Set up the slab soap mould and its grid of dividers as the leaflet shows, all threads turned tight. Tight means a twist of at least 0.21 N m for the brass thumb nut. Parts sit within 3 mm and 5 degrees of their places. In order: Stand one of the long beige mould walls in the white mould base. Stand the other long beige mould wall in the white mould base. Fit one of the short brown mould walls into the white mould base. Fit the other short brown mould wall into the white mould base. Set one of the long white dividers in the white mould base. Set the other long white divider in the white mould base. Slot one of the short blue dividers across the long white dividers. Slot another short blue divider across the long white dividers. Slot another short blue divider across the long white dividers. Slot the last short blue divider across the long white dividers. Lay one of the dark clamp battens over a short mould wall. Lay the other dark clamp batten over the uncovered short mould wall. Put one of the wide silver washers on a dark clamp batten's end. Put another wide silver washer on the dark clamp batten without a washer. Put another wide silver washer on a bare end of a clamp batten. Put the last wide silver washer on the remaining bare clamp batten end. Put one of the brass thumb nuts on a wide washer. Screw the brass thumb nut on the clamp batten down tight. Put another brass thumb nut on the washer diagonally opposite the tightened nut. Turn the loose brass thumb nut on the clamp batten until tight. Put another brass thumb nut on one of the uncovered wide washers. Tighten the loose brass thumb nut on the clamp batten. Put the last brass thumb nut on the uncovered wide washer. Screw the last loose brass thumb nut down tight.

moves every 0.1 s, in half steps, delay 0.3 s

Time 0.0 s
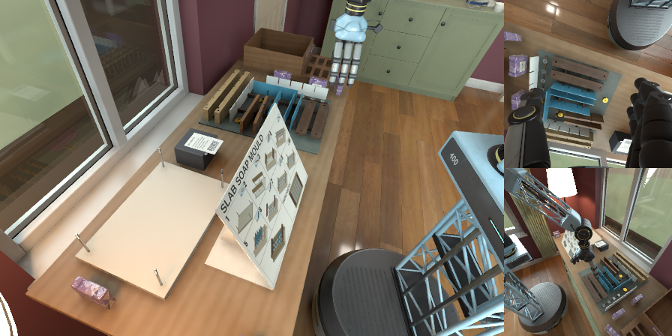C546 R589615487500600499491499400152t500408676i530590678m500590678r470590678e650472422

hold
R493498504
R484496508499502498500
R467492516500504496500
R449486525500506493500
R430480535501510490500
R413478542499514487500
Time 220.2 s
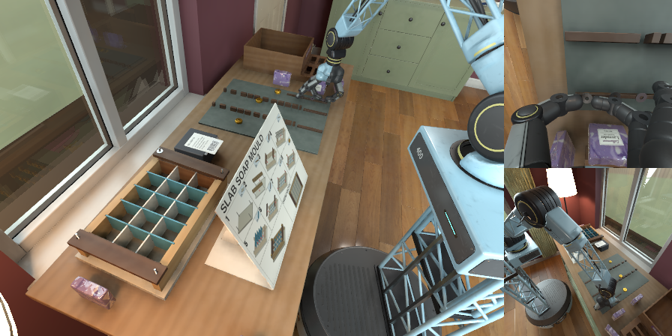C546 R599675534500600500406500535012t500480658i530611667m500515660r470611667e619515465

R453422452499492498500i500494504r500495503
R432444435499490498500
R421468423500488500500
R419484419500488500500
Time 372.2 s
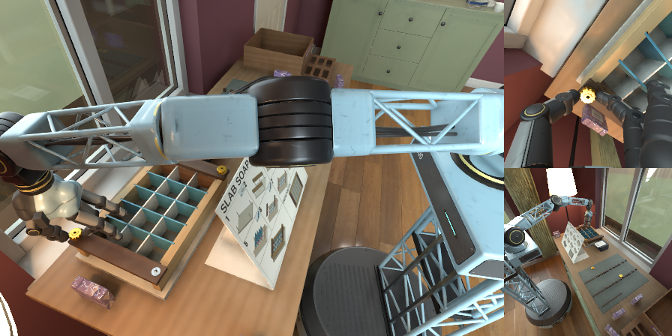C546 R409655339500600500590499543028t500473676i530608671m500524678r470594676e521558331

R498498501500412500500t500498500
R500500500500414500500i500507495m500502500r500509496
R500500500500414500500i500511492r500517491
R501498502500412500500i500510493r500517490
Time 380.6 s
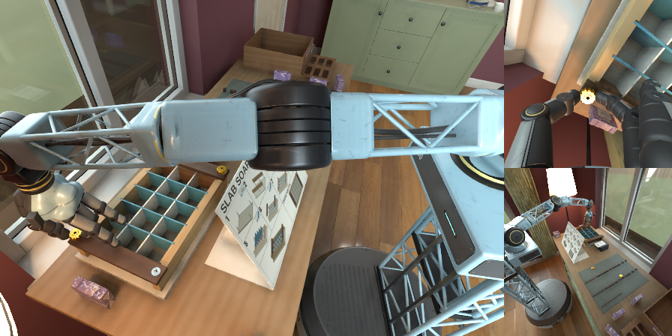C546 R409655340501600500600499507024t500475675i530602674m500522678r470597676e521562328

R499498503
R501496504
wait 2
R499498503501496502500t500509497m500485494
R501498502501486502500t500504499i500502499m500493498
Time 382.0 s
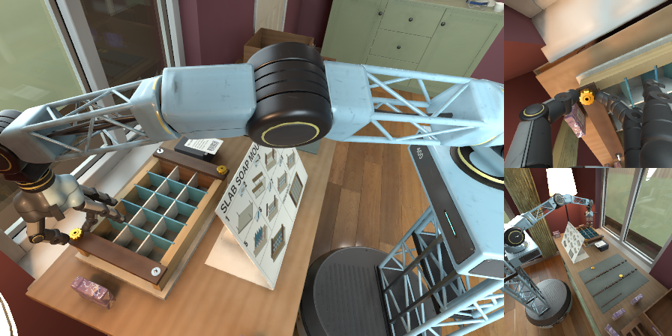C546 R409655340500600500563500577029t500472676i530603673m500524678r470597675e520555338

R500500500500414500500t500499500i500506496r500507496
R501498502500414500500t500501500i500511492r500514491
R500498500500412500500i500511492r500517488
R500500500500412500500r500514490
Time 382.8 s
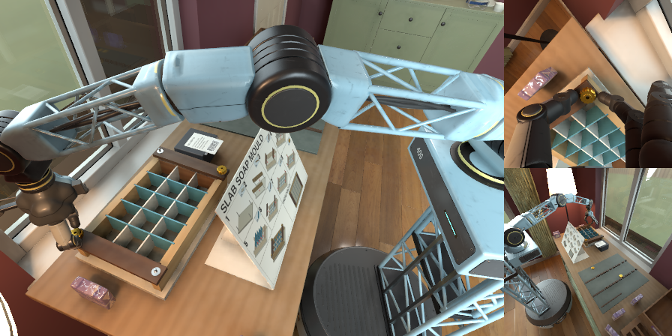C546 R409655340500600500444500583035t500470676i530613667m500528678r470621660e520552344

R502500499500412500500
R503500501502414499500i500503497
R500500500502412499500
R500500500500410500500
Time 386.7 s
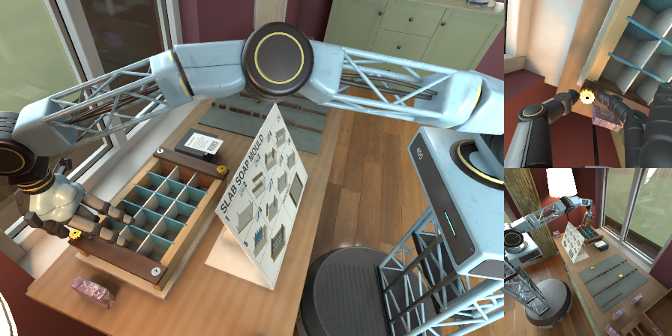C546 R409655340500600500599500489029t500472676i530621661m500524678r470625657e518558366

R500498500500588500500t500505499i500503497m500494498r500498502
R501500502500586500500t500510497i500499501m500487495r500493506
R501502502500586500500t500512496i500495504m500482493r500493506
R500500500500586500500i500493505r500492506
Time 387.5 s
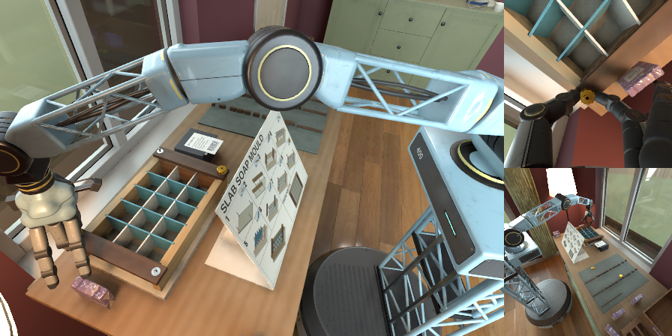C546 R409655339501600500517500402024t500474675i530613666m500521678r470615664e519554356

R501500502500588500500i500493504r500492505
R501500502500588500500i500493504r500492505
R501498502500588500500i500494503r500492504
R501498502500586500500
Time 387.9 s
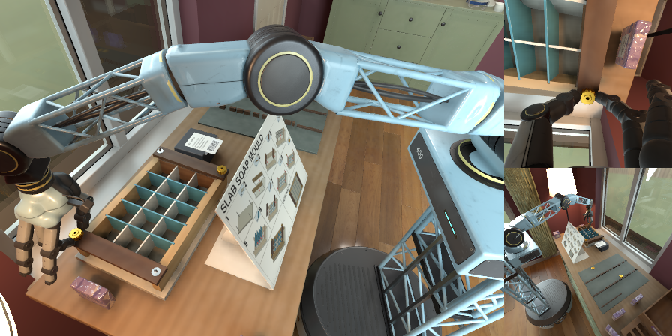C546 R409655340501600500463500407024t500475675i530605671m500522678r470607670e519553354

R503500501501586502500i500497501r500496502
R503500501501588502500i500497501r500496502
R503498501500588500500
R501500502499588498500
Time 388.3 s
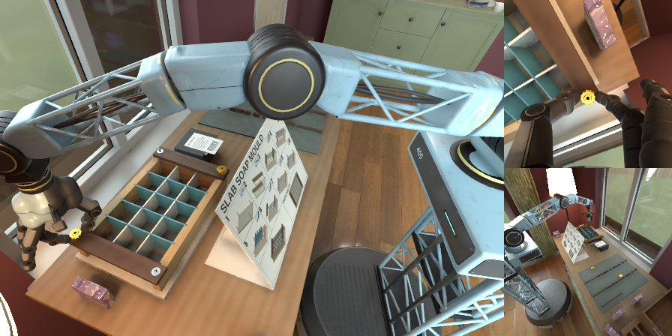C546 R409655340501600500415501447023t500475675i530598675m500522678r470598675e519553351

R503500501500586500500
R503500501500586500500
R503500501500588500500
R503500501500588500500
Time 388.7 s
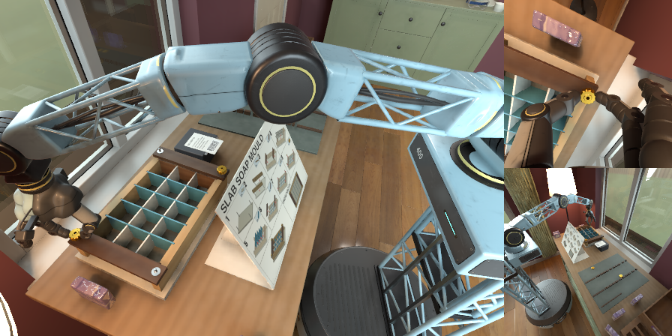C546 R409655340500600500401500517024t500475675i530596676m500522678r470595677e519552348

R502498499500588500500
R502500499500586500500
R503500501500586500500
R503498501500588500500
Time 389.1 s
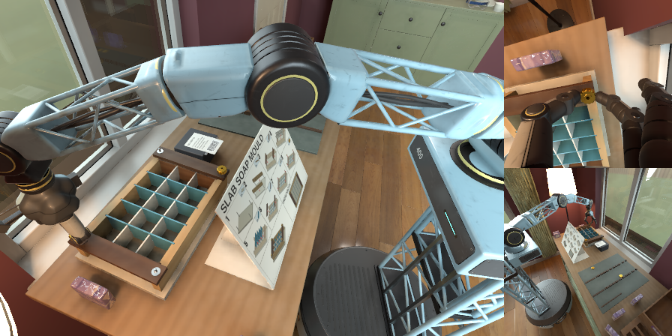C546 R409655340500600500431500572024t500475675i530596676m500522678r470595677e520552345

R502500499498588501500
R502500499498588501500
R502498499500586500500
R500500500499586498500
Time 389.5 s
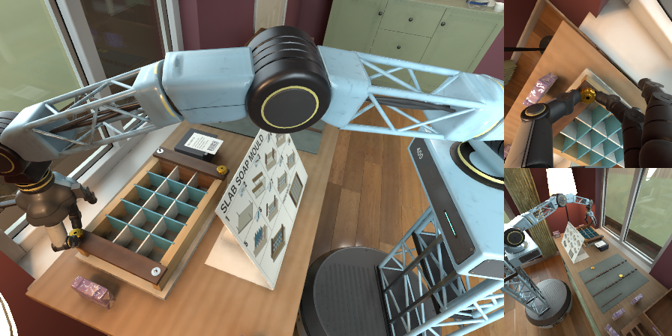C546 R409655340500600500487500599024t500475675i530596676m500522678r470595677e520553343

R502500499500588500500
R502500499500590500500e502508474
R502500499500592500500e503516462
R502500499500592500500e505522453
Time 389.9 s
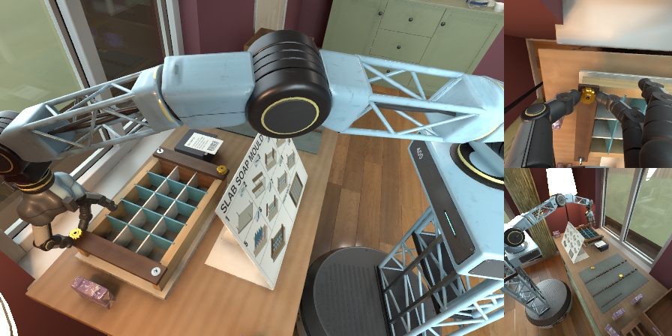C546 R409655340500600500549500587024t500475675i530596676m500522678r470595677e520554340

R502500499500594500500e505530451
R500500500500594500500e505538453
R500500500500570500500
R500500500500534500500e501514487
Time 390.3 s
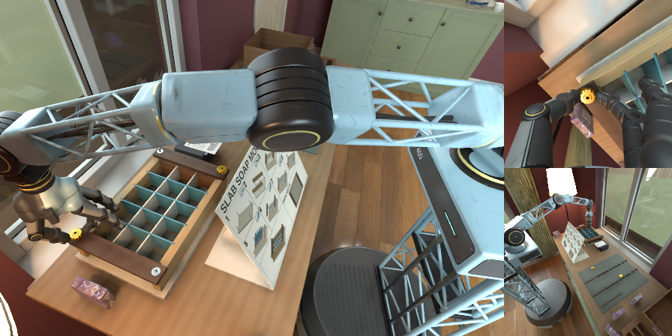C546 R409655340500600500593500537024t500475676i530596676m500522678r470595677e521558332

hold
hold
R500500500500498500500t500510497i500499500
R500500500500494500500t500505498m500492497
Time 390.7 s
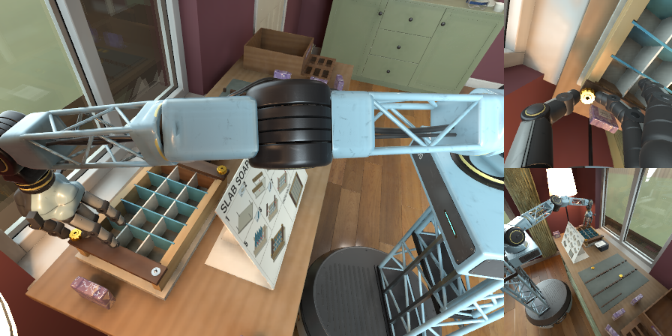C546 R409655340500600500600500506024t500475676i530596676m500522678r470595677e521562328

R502500499500486500500t500499500i500501500m500500501
R500500500500456500500i500501500m500501500e500484514
R500500500500424500500e499472530
R501500502500408500500t500499500m500501500e496466541
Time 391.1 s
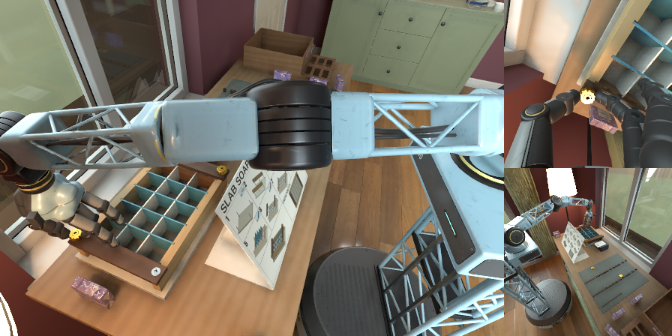C546 R409655340500600500599499510025t500474676i530595676m500522678r470595677e521562328

R501500502500404500500m500501500e496468551
R500496500500406500500t500496500m500504500e495474549
R498496501500410500500t500495500
R500498500500412500500t500497500i500502499r500502499
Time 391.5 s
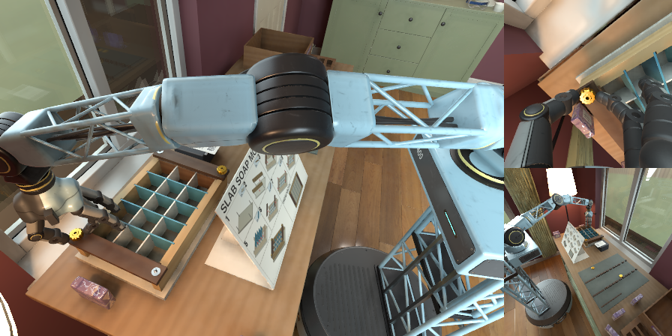C546 R409655340501600500576499566028t500472676i530596676m500524678r470595677e521556336

R501502497500412500500t500499500i500515492m500502500r500516491
R500500500500412500500t500501500i500519489r500517491
R501500502500414500500i500518489r500516490
R501498502500414500500i500514489r500516489
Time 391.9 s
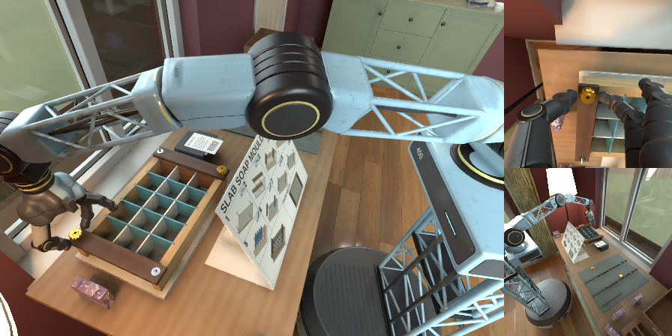C546 R409655340500600501520499598036t500469676i530600674m500528679r470599675e520553340

R500498500500414500500i500510492r500513490
R500498500499414498500
R500500500499412498500r500503497
R501500502500412500500i500504496r500503497
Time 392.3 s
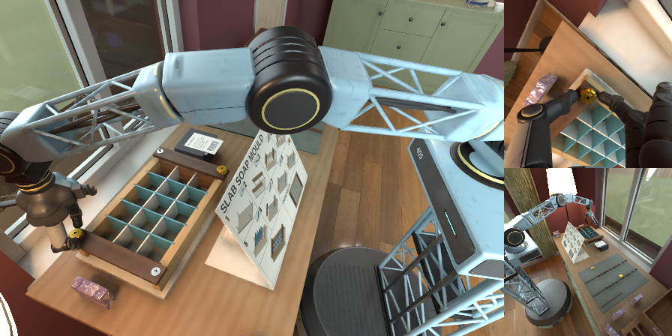C546 R409655340500600501458500591036t500469676i530619662m500528679r470621660e520552343

R500498500500414500500
R502498499500414500500i500503497r500504496
R501502502500412500500i500505496
R501500502500412500500r500505496
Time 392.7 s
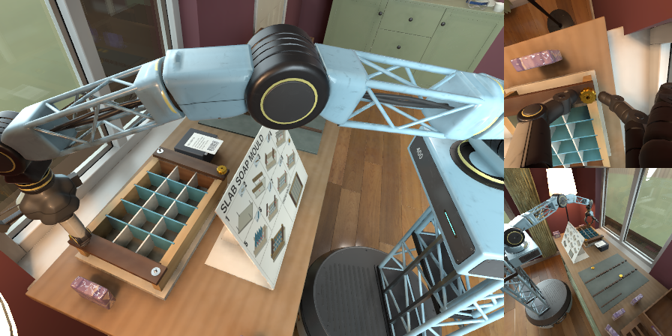C546 R409655340500600500412500548036t500469676i530621660m500529679r470621660e520552346

R500500500500410500500i500503497
R499500498500410500500r500503497
R500500500500412500500
R501498502500414500500
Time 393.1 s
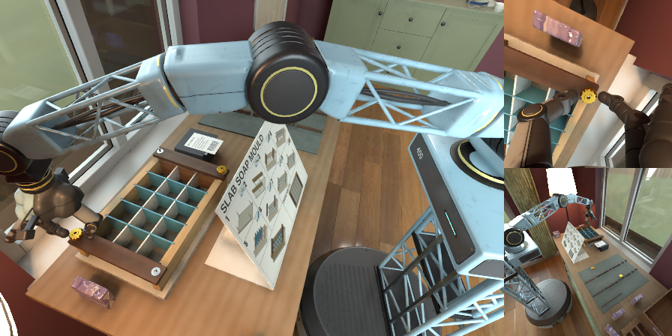C546 R409655340500600500401500485036t500469676i530625657m500529679r470624657e519552349

R501500502500414500500
R500500500502414499500
R500500500502414499500
R500500500500412500500
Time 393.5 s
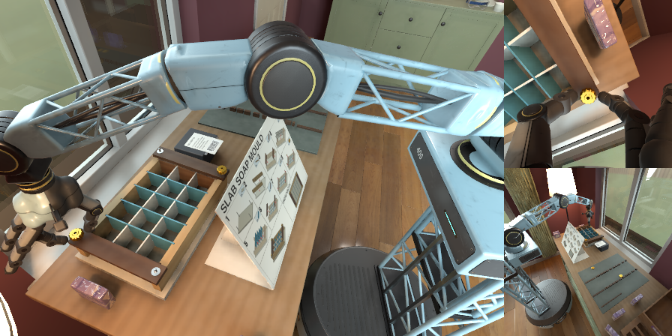C546 R409655340500600500430500429036t500469676i530625657m500529679r470625656e519552352

R501498502500412500500
R500498500500414500500
R502500499500414500500
R500502500500414500500
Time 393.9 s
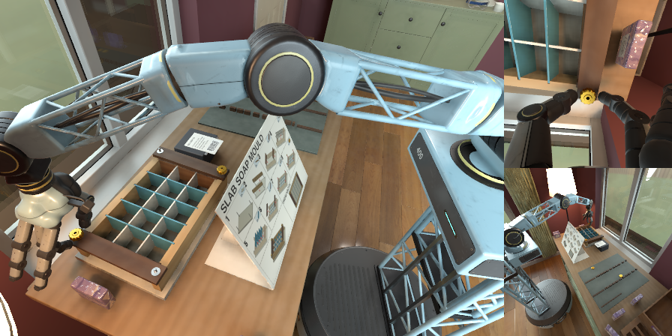C546 R409655340500600500486500401036t500469676i530625657m500529679r470625656e519553354

R501500502500414500500
R500498500500412500500
R500500500500412500500
R500500500500414500500e498510518
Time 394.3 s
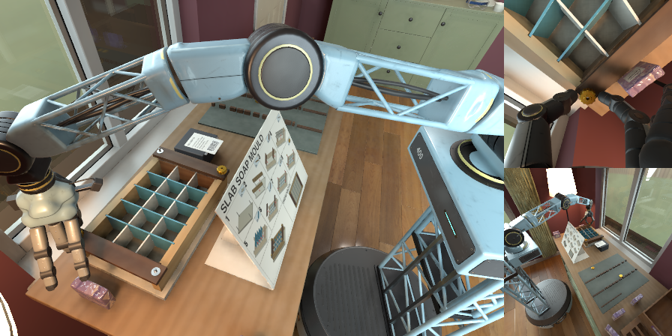C546 R409655340500600500547500412036t500469676i530625657m500529679r470625656e519553357

R500502500500414500500e496518534
R500500500500410500500e496526544
R501500502500408500500e496530548
R501500502500434500500
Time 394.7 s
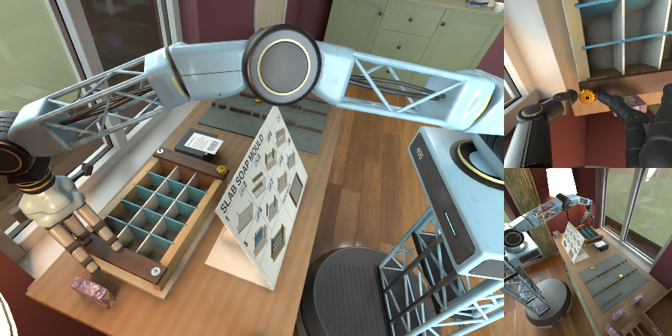C546 R409655339500600500591500458036t500469676i530625657m500529679r470625656e519555361

R500500500500470500500
hold
hold
R500500500500508500500t500501500m500498499
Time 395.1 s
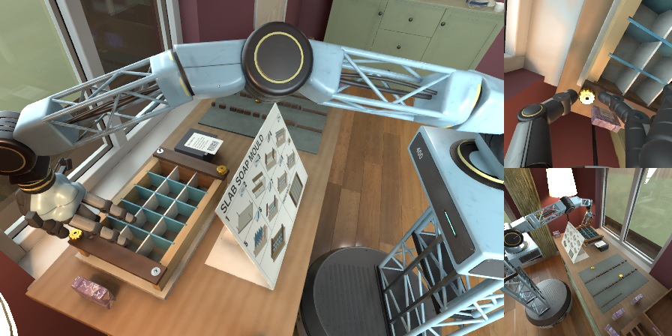C546 R409655340500600500600500503036t500469676i530625657m500529679r470625656e518559367

R500500500500516500500t500504500m500495499
R499500498500542500500t500505500m500494500
R500500500500570500500t500505500
R500498500500586500500t500505500m500495500e503482476
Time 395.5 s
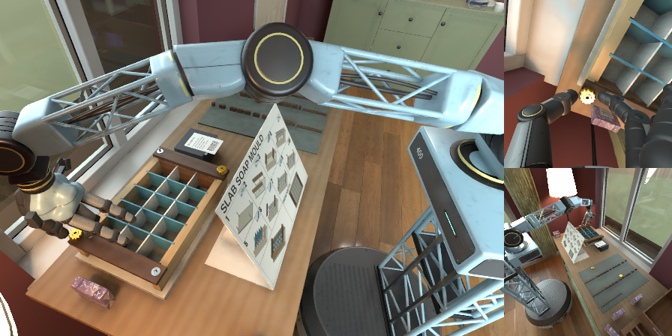C546 R409655339500600500600500498033t500470676i530625657m500527678r470625656e518559367

R501498502500588500500t500505498i500499501m500492497r500498501
R500498500500586500500t500515494i500494505m500477490r500493506
R501500502500586500500t500525489i500493506m500463481r500493506
R501498502500588500500t500527488i500492506m500461480r500492506
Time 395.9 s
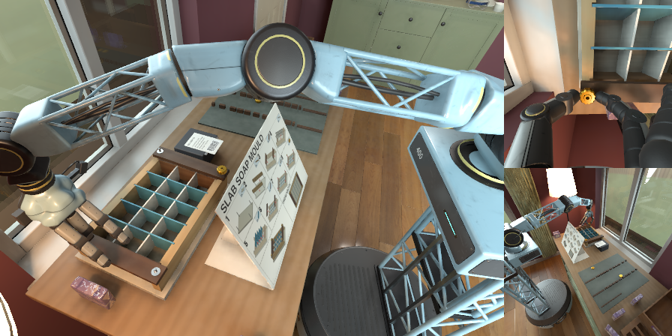C546 R409655339500600500584500445026t500474676i530625657m500523678r470624657e518557363

R500498500500588500500t500527488i500492506m500460479r500492506
R500496500500586500500i500492506r500492506
R501496502500586500500i500492505m500461480r500492505
R501496502501588502500i500492505r500492505
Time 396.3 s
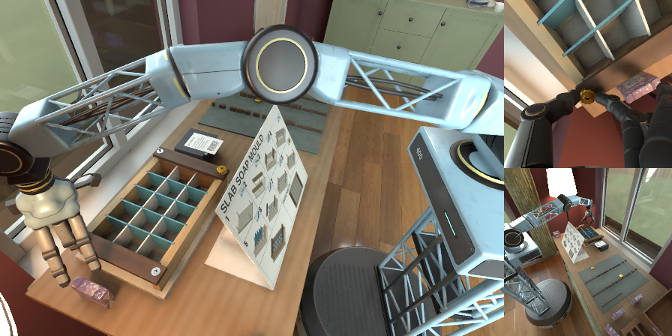C546 R409655339501600500535500406022t500475675i530616664m500521677r470615664e518556361

R503496501501588502500i500492505r500492505
R503496501500586500500i500492505r500492505
R503498501500586500500i500492505r500492504
R503498501500588500500i500493504r500493504
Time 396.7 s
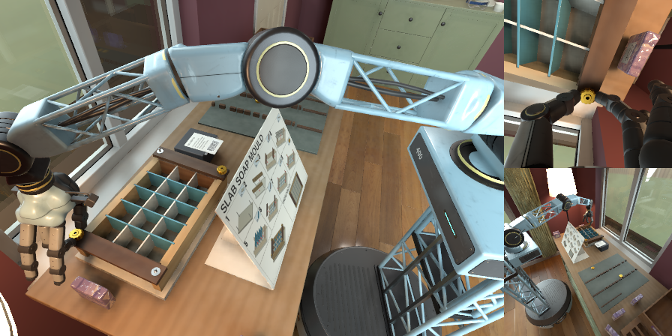C546 R409655339500600500472500404022t500475675i530606670m500521677r470606671e519554358

R503496501500588500500r500494503
R502496499500586500500
R502496499500586500500
R503496501500588500500
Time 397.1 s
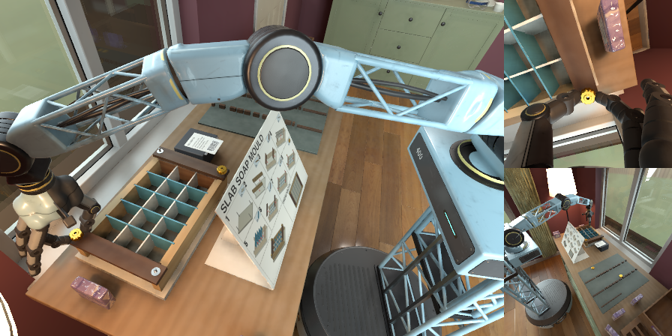C546 R409655340500600500420500439022t500476675i530598675m500521677r470597676e519553356

R503498501500588500500
R502496499500586500500
R502496499500586500500
R502498499498588501500
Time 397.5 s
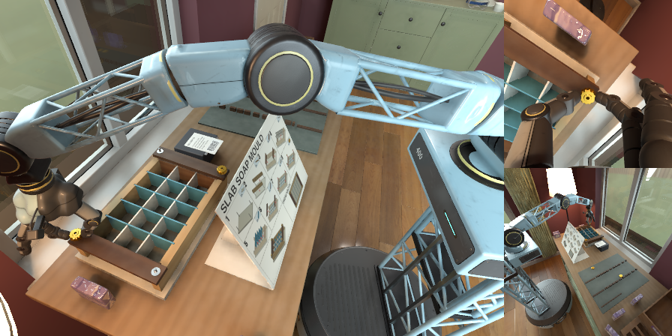C546 R409655340500600500400500499022t500476675i530597676m500521677r470595676e519553353

R502496499498588501500
R502496499499586498500
R500498500499586498500
R500496500500588500500
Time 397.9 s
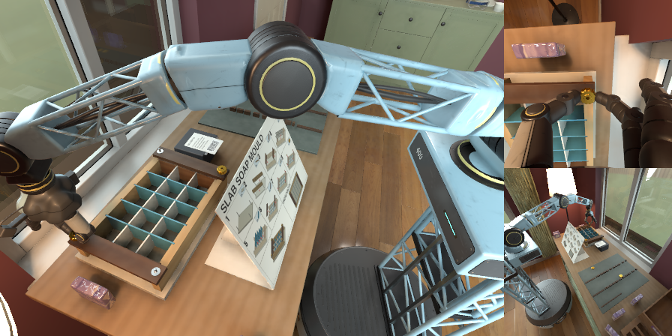C546 R409655340500600500419500558022t500476675i530597676m500521677r470595676e519552350

R500496500500588500500
R500498500500588500500
R500496500500586500500
R500496500498578501500
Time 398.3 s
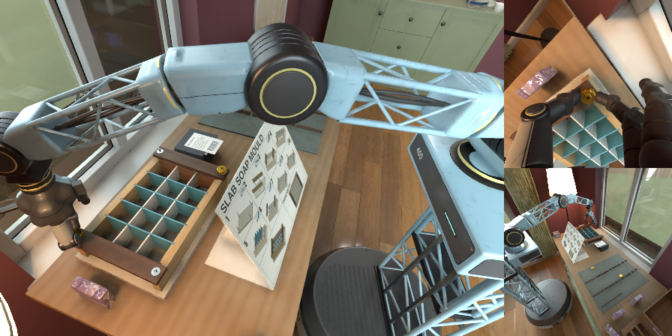C546 R409655340500600500469500595022t500476675i530597676m500521677r470595676e520553347

R500498500498570501500
R500496500500566500500
R500498500500566500500
R500498500500566500500
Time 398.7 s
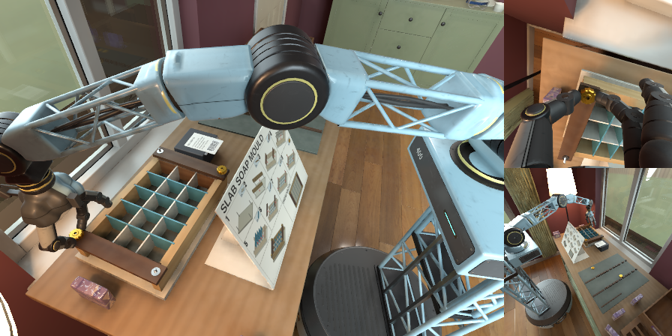C546 R409655340500600500526500597022t500476675i530597676m500521677r470595676e520552345

R500496500498568501500
R498498501500568500500
R501496502500566500500
R501498502500566500500
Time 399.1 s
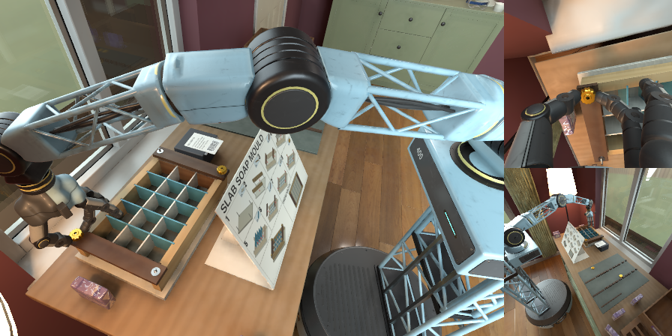C546 R409655340500600500563499578022t500476675i530597676m500521677r470595676e520553343

R501498502498564501500
R499496503498544501500
R499498503500522500500
R501500502500496500500
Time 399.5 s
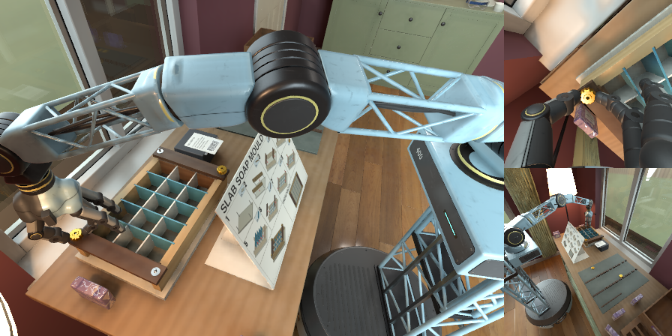C546 R409655340501600500594499535022t500476675i530597676m500521677r470595676e520554341

hold
hold
hold
hold
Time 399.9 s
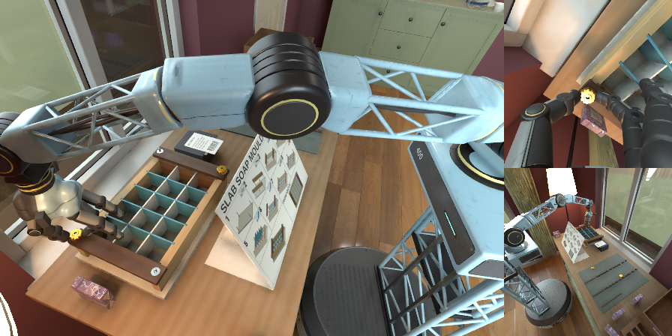C546 R409655340501600500595499532023t500476675i530597676m500521677r470595676e520554341

R501498502t500520492m500469486
R501496502t500507498m500489497
Rt500499500m500500501
R500494500m500501500
R500484500t500500499
R500472500t500500499m500500499
R504452502500498500500t500498499m500502499
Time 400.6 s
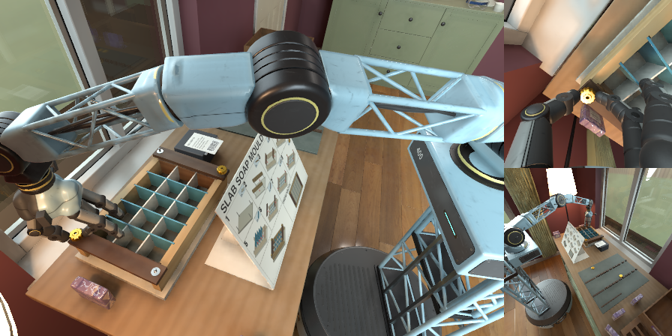C546 R409655340501600500595499532026t500473676i530597676m500523678r470595676e520554341

R509438506500492500500t500495500i500509495m500506500r500510495
R527430523500484500500t500496501i500516490r500517491e522420490
R547432541500480500500t500497501i500520487r500519489e535396491
R567454561500476500500i500516489r500515490
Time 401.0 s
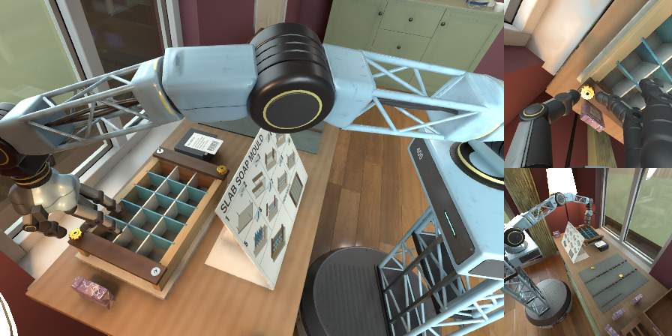C546 R409648340500600500595500532029t500472675i530597676m500524678r470595676e522547341

R579482570502472499500i500512491r500511492
R583502577502470499500i500507494r500509493
R584506574502468499500i500505496r500506494
R585508575501468497500r500504496
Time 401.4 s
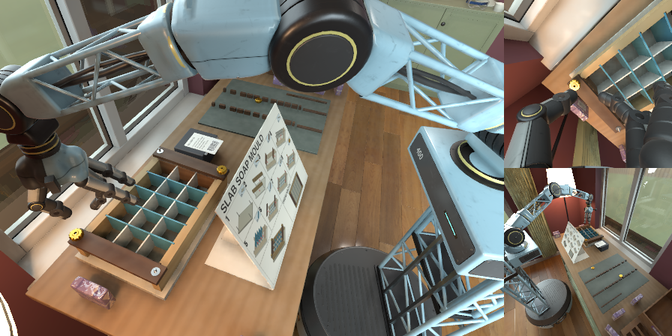C546 R418637348500600500590501545037t500469676i530616664m500529678r470615666e527530341

R585510576501466497500
R583512577502464499500
R584510574502464499500
R584508574501464497500
